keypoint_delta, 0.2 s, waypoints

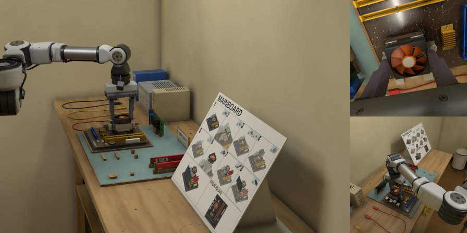R -189 644 1994, 0 100 -1, -95 0 -30, 57. Camera 728, 0 31 95, 100 0 0

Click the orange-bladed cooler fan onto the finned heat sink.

R501499496491501500509501506
